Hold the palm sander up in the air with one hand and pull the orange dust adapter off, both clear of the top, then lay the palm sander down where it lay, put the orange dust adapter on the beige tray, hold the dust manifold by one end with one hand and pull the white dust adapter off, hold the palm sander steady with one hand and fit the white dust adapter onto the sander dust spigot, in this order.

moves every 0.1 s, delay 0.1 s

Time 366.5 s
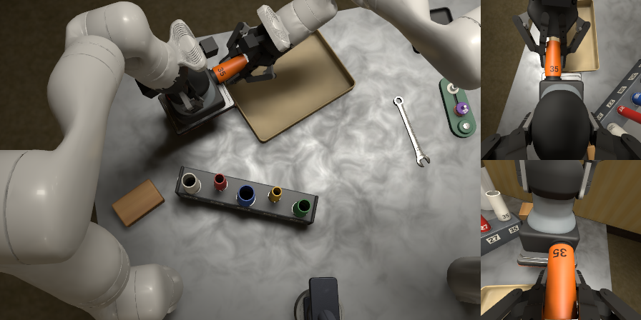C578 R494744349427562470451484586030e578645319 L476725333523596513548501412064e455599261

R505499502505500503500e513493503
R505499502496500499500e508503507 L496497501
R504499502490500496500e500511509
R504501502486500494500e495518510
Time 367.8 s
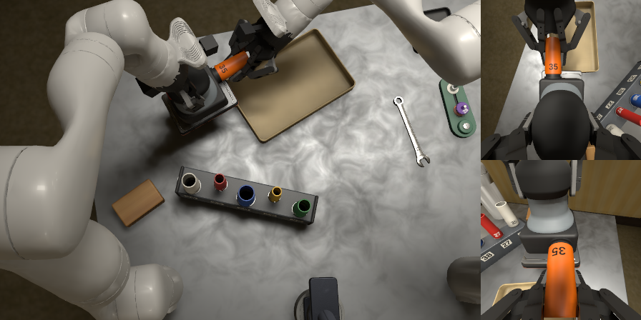C578 R496743349434563459451505587029e577650322 L476725334523596513550499413064e454599262

R504501503499500500500 L497497499
R501500500500500500518 L499497500500500500500
R501500500 L500497500
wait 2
R499500499
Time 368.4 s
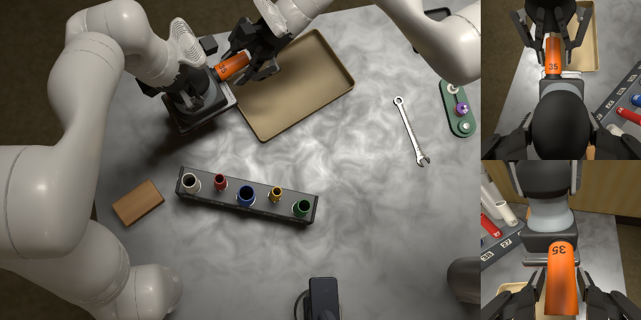C578 R496743349434563459451505587049e577650322 L476725334523596513550499413064e454599262

hold
hold
R500498500502500501500
R499497500506500502500
R498494500510500504500
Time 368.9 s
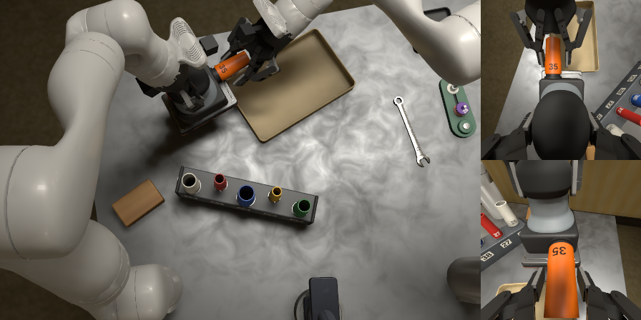C578 R496743349434563460451504587049e577650322 L476725334523596513550499413064e454599262

R497493498514499505500
R497491498516499505500
R497490498517500505500
R498492499517500504500
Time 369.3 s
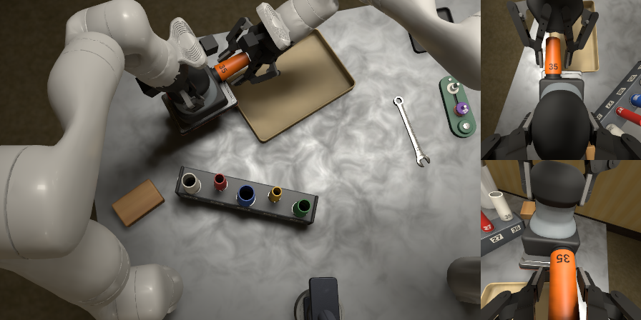C578 R494740349430565471450484585049e580640317 L476725334523596513550499413064e454599262

R498492498516500503500
R498493498512500502500
R499496499507500501500
R501499500503500500500
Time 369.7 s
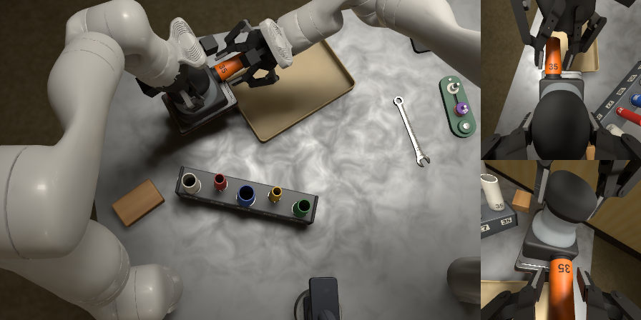C578 R493737348426566486451462579049e583631310 L476725334523596513550499413064e454599262

hold
hold
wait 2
R499503502
R499506502500500500460
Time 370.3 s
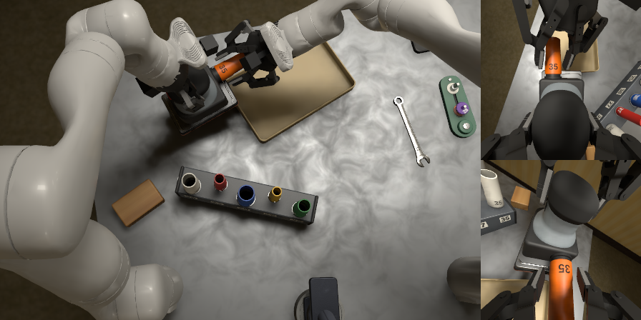C578 R493736348426566488451460578049e583630309 L476725334523596513550499413064e454599262

R500505501500500500460
R499501500500500500460
hold
R500500500500500500465
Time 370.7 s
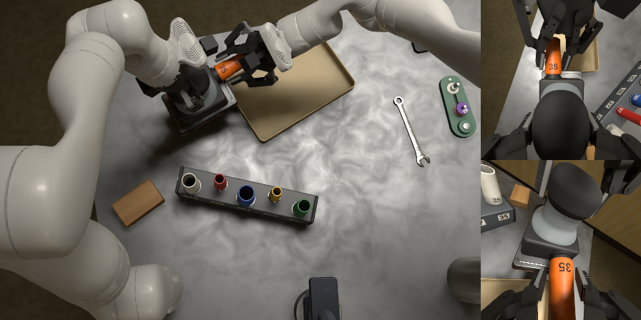C578 R493738348426566488451460578036e583631310 L476725334523596513550499413064e454599262

hold
hold
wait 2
R502501501496501498500 L499497500
R503501503492502495500e489506499 L498497500
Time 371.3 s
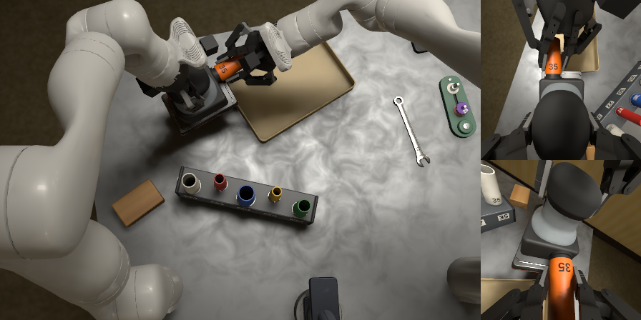C578 R493738348426566488451461578034e583631310 L476725334523596512550499413064e454599262

R504502504488502492500e479512498 L497497499
R505502504485502491500e474517499
R504503503484503491500e479520504
R504503503484504490500
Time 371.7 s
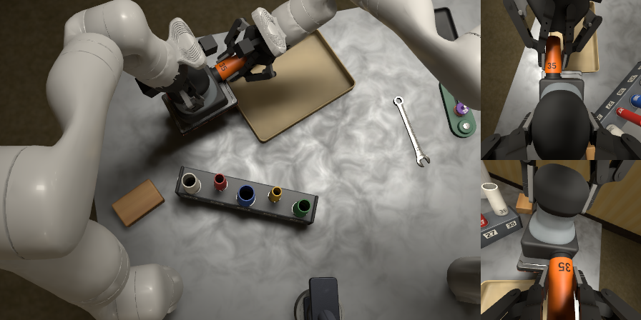C578 R494738349433570476450481585034e575635309 L476725334524596513550499413064e454599262

R504503503484503490500
R504503503484503491500 L498496499
R504503503484503491500
R503503503484503491500
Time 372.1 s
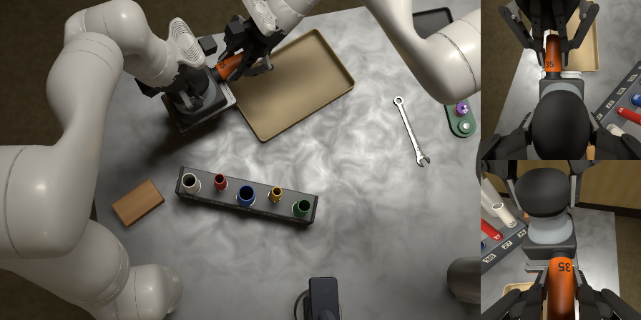C578 R494738349441571462453509588034e570645314 L476725334523596513550499413064e454599262

R503503503484503490500
R503503502485503491500
R503503502493501496500
R503503503504500502500
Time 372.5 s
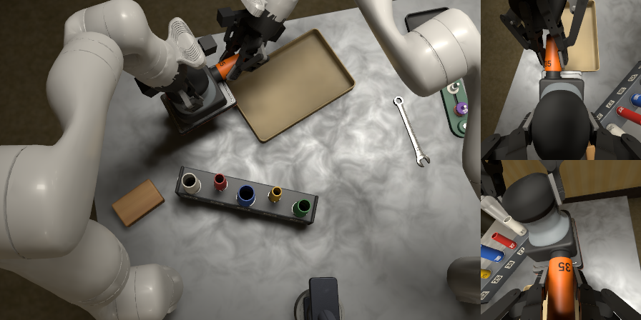C578 R494738349449569448458533585034e569659322 L475725334523596513550499413064e454599262

R502502503511499506500 L499496499
R503501503515498507500
R503501503517498507500
R503501503518498508500
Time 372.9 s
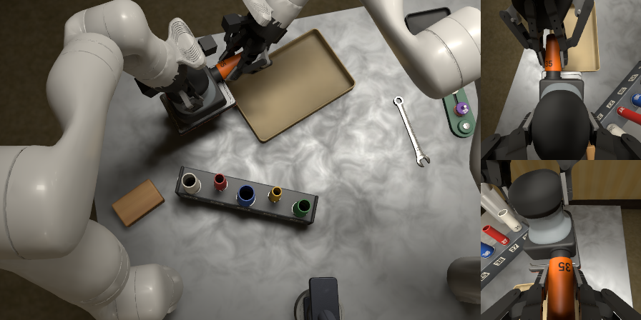C578 R494738349443571458454514587034e570652319 L475725334523596513550500413064e454599262

R503501503517498508500
R503501502517498508500
R502500501517498508500
R501499501516498508500e523479496
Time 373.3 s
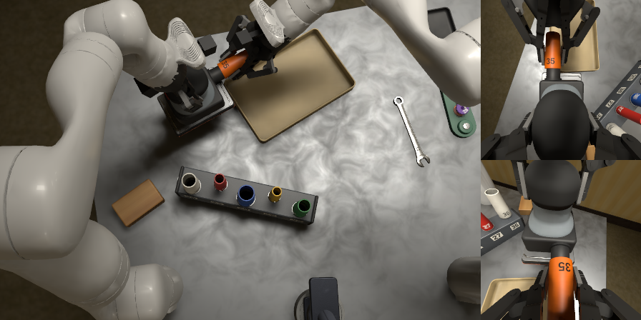C578 R495739350435571475451485586034e574639312 L475725334523596512550499413064e454599262

R500498500515498508500e530483503
R501498500514498508500e528487504
Re516493503
R501500500498501499500
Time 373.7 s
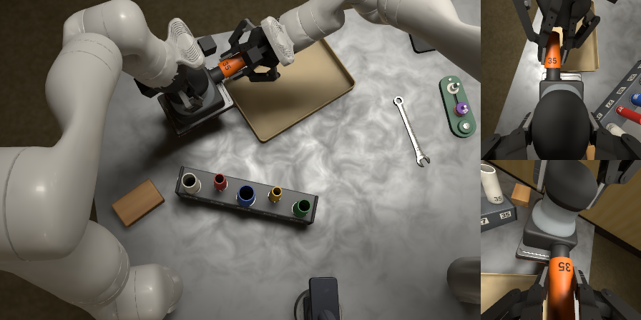C578 R495739350427567487451462578034e584632312 L475725334523596513550499413064e454599262

R500499500491502495500
R500500500487502493500
R501501500485501492500
R501501500485501492500
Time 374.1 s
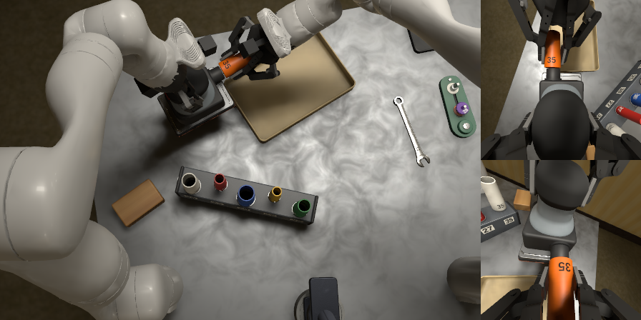C578 R496738350432570479451478584034e582633312 L475725334523596513550499413064e454599262

R500501499484502492500
R500501500484502491500
R501501500484502491500
R500500499484502492500
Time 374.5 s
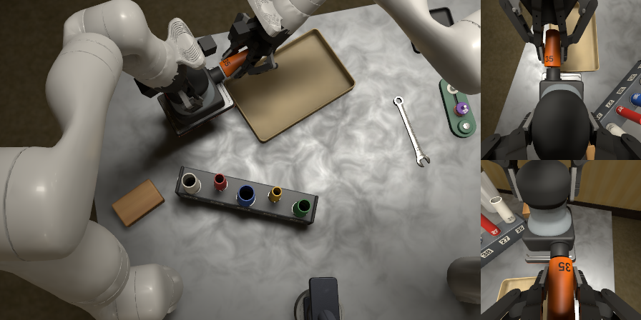C578 R496739350441572464453505588034e577643317 L475725334523596513550499413064e454599262

R500500500484502492500
R500500501484502492500
R501501500486502493500
R501501500492501497500
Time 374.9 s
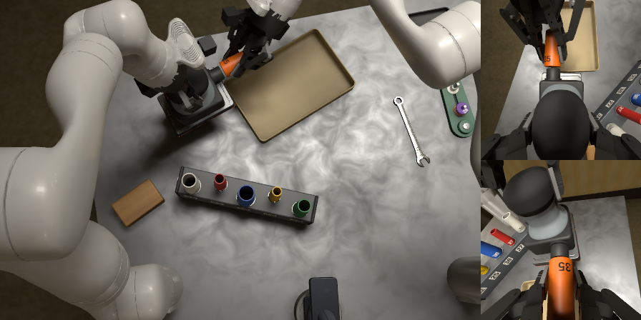C578 R496738350449570449459532585034e573657324 L475725334523596513550499413064e454599262

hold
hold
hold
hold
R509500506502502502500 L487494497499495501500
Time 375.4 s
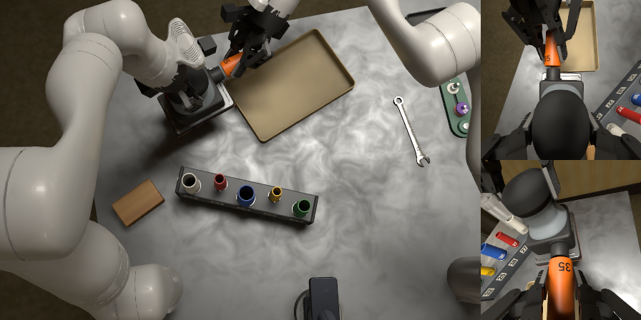C578 R496739350449568447459536584034e573662327 L475725334523596513550499413064e454599262

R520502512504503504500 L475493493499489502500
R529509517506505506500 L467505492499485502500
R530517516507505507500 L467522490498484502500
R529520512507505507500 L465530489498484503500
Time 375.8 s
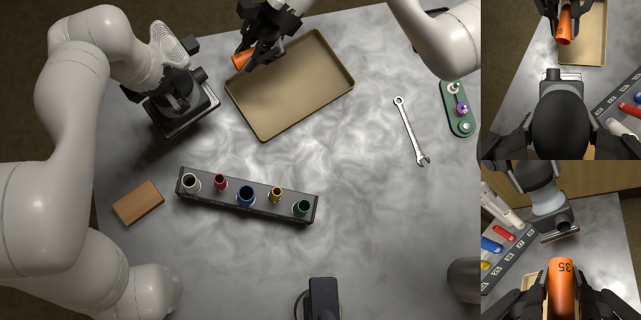C578 R504741355443567453461529587034e579656327 L467725332519597515562500421064e454598259

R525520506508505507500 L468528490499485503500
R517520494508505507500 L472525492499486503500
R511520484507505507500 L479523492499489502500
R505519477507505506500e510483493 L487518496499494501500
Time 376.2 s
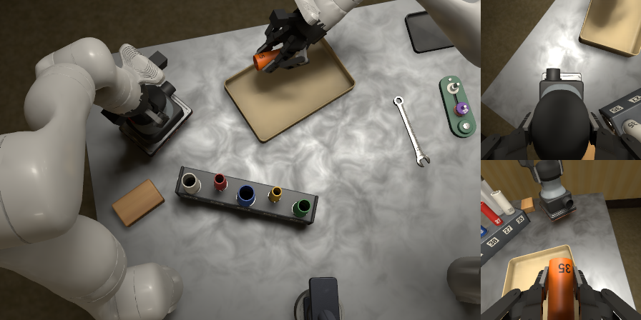C578 R514750357433565464465515593034e589649327 L452739327512598516578501438064e452600265

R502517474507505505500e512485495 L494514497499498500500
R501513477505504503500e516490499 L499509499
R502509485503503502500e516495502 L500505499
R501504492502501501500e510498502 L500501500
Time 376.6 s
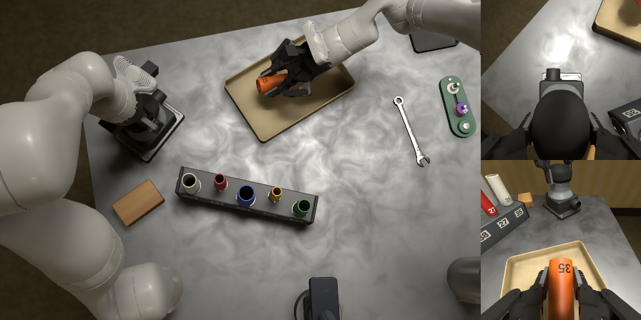C578 R515758346425562476471503596034e595643326 L449747326510598516582501442064e449602272

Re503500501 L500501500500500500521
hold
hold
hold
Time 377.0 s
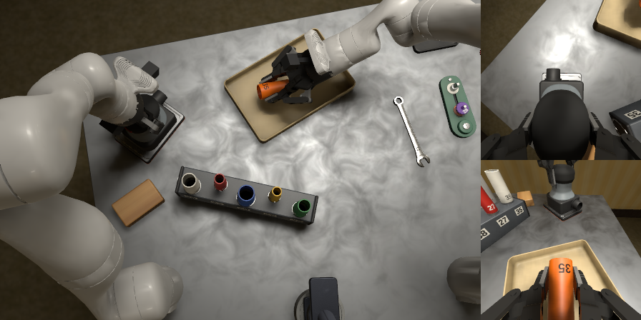C578 R516759344425562477472501596034e598643327 L449748326510598516582501442065e449602273

hold
hold
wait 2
R500502500
R500505499501500499500
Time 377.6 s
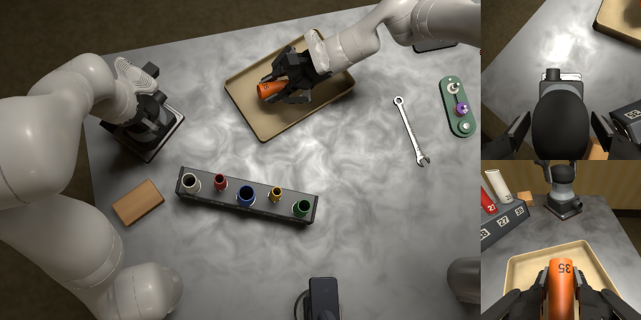C578 R516759344425562477472501596034e598643327 L449748326510598516582501442085e449602273

R500509499501500497500
R500512499501500496500
R500514500502499495500
R500513500502499496500
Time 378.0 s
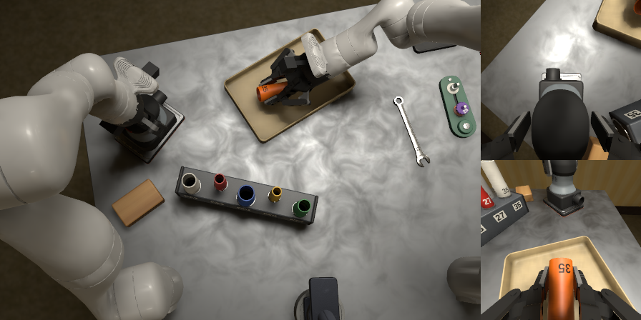C578 R516762344427565478472501596034e596644327 L449748326510598516582501442085e449602273

R500509500501500497500
R501507500501500498516
hold
R500502500500500499500
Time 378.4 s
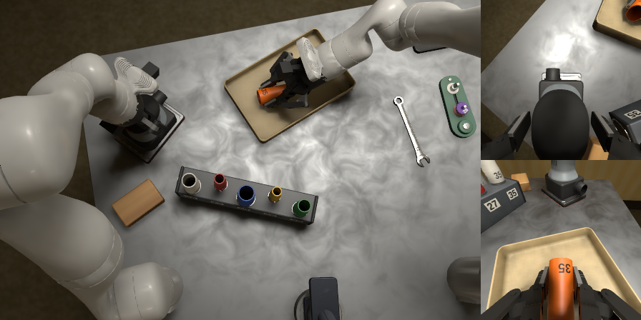C578 R516767344430568479471500596034e593645326 L449748326510598516582501442085e449602273

hold
hold
hold
hold
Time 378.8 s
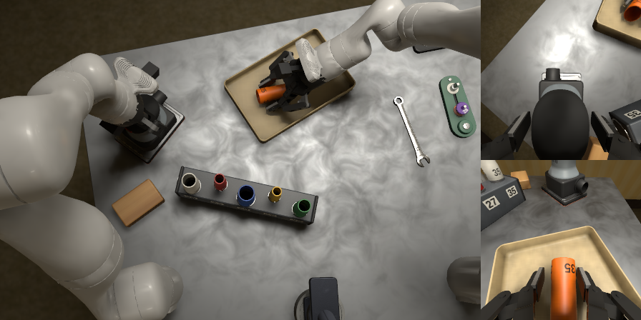C578 R516768344431569479471501596050e592645326 L449748326510598516582501442085e449602273

hold
hold
R500498500 L500498500
R502492500 L499491499
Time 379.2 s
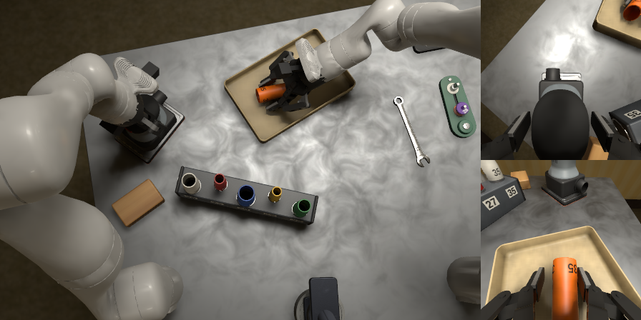C578 R516767344431569479471501596050e592645326 L449748326510598516582501442085e449602273

R504485501 L498482498
R506478501 L497472495500498499500
R505474497500500499500 L498467492498495498500
R498474491501500497500 L500477489496488495500
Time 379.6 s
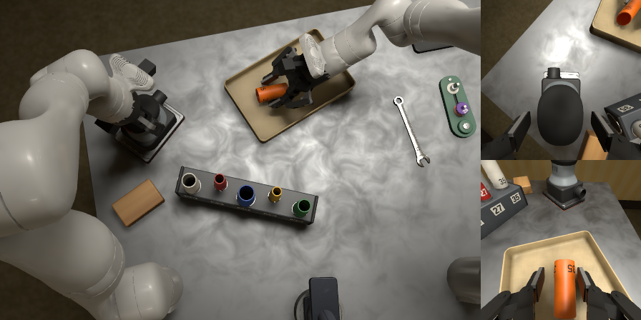C578 R517761344431569479471500596050e594640324 L448740325511598516582500443085e451600265

R490478484501500496500 L504491487494482492500
R485481478501500495500 L506500485492478490500
R484482478501501495500 L507502485492476489500
R483481476501501495500 L507504484491476490500
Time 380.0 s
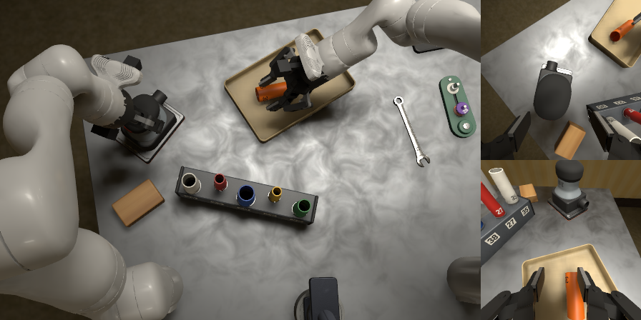C578 R514751338434573480472501596050e591630313 L450734319518598512593487466085e452598258

R484482477501501494500 L506504485490477490500
R483482477502500495500 L507505485489477490500
R483482477502500495500 L507506486488477491500
R484482477501501494500 L506507487488477491500
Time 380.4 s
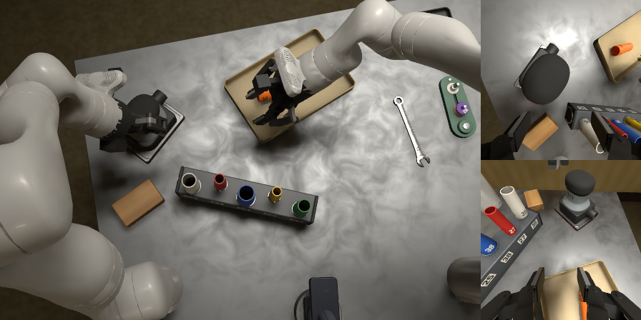C578 R507743328440578483473501596050e586621300 L453736312529595506595471505085e450599261

R483482477501501495497 L505508487487477492495
R483483477502501495500 L506510487486478492500e495507522
R483482477502501494500 L506511489486478492500
R483481476501500494500 L505511489486479493500
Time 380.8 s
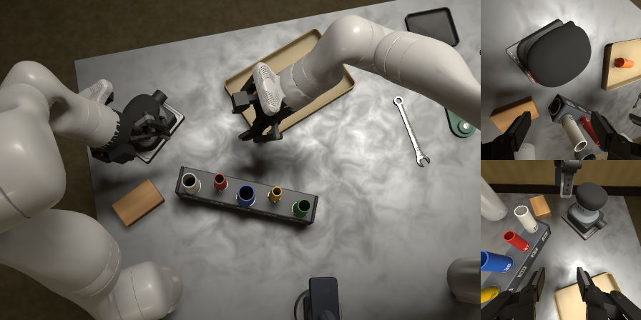C578 R500735317446583485475501597047e581615286 L455739307540592500582464544080e448601269

R484483477501500495500 L504511489485479494500
R483484477502501495500 L505512489484479494500
R483488476502501495500 L505512489483480494500
R483495477502501495500 L505511489482480494500
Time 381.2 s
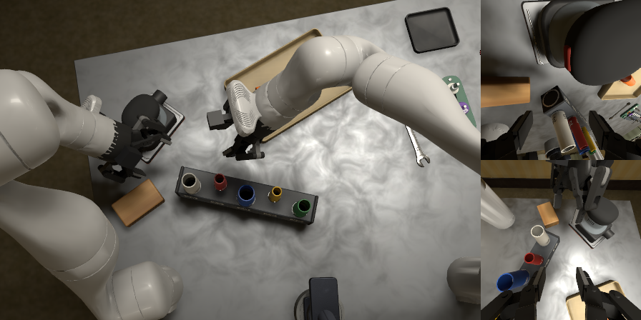C578 R493727307453587488476501597047e577612273 L458744302550586495558471576080e443606279

R484504478501501494500 L505511490483480495500
R483511477501500495500 L505511490484483496500
R485515478502501495500 L503509491485486497500
R488513483501501496500 L502506494490490498500
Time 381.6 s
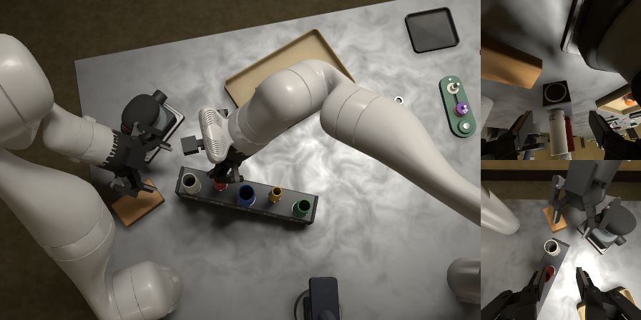C578 R485728297460591490477501597047e571613265 L460749297559580489531490594080e439613291

R492509489501500498500 L501504497494494499500
R497504497 L501501498497498499500
hold
hold
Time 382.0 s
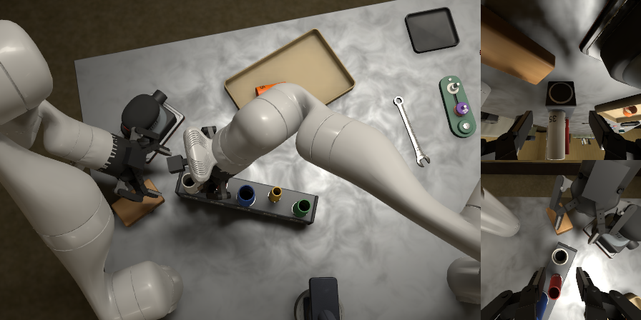C578 R482732292463592492478500598047e566615261 L461751295563577486521500598080e437616295

hold
hold
R498506500 L503504500
R496514499500500499500 L506508499
R495521498 L509511497
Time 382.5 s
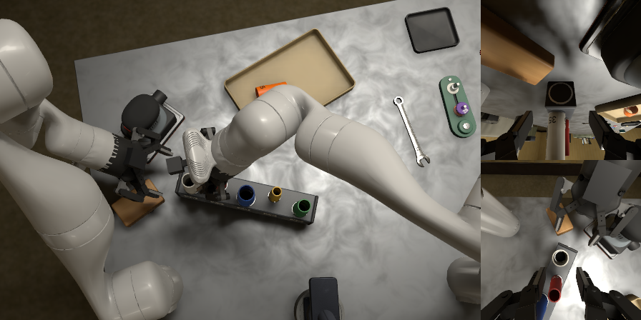C578 R481734291463593492478500598047e566615262 L462752295563577486521500598080e437616296

R492520497 L511513498
R493520498 L512514498
R493518499 L511513497
R493517499 L510513497
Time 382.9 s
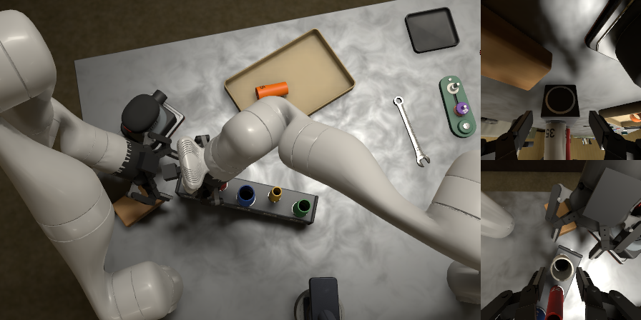C578 R478743290464593492478500597047e560620263 L466758294563577486521500598080e436620300

R494516499 L509511498
R496512498 L507508498
R497507500500500500460 L504505499500499500460
R499503500500500500460 L502502500500500500460
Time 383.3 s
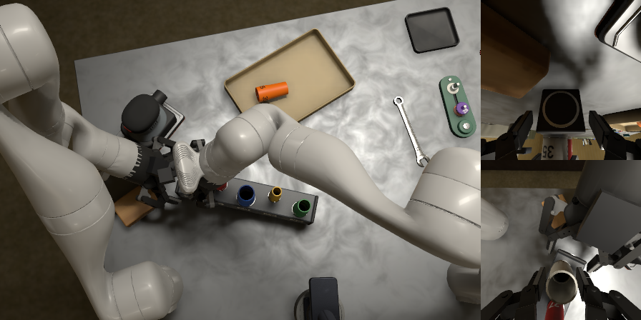C578 R475749290464593492478500597047e556624265 L470762294563577486521500598080e435624304

R500502500500500500460 L501501500500500500460
R500500500500500500466 L500501500501500500460
L500501500501500500490
L500501500500500500490
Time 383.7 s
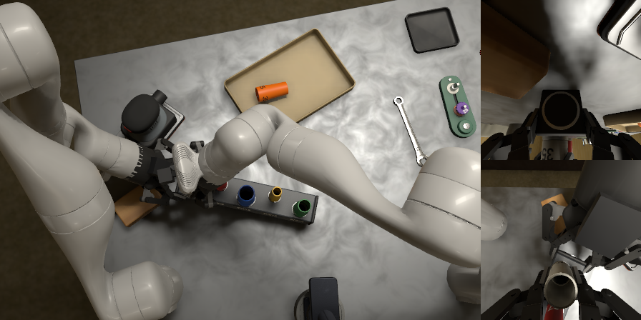C578 R475750290464593492478500598034e555624265 L470763293563577486521500598060e435624305

L500501501500500500490
hold
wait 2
R499498500500504501500 L500502500
R499496500500509501500 L500503500
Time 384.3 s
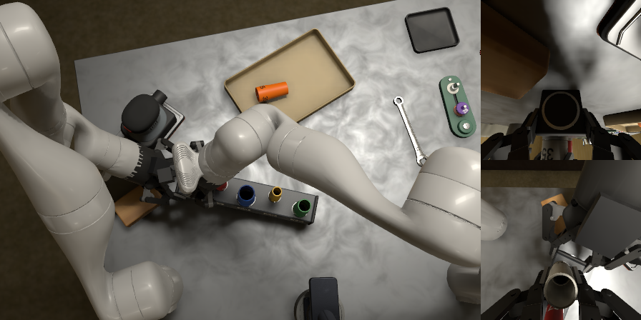C578 R475750290464593492478500598034e555624265 L470763293563577486521500598060e435624305

R498495500500514501500 L500504500501499501500
R498493501500517501500
R498493501500518501500 L500504500500499501500
R498493501500518501500
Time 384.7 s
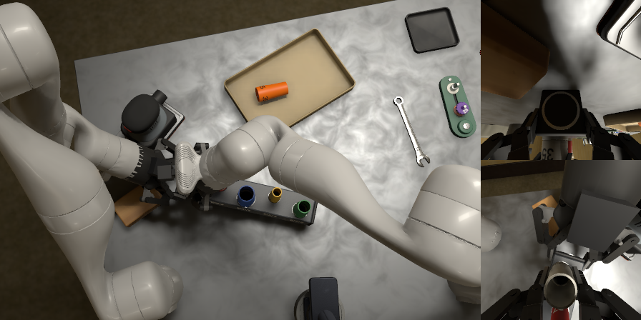C578 R475750290462593498496500600034e555623259 L470763293563577486522500598060e435624305

R499494501500517501500
R499494501500518501500
R499494501500518500500
R499494501500516500500
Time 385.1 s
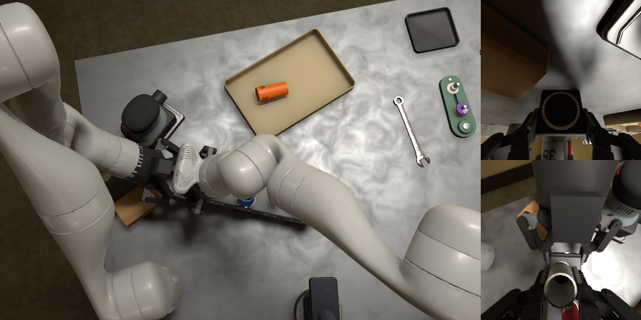C578 R475749290463593508522501598033e553623249 L470763293563577486522500598060e435624305

R499495500500506501500
R499495500501495501500
R499495500501488501500
R499495500500483501500
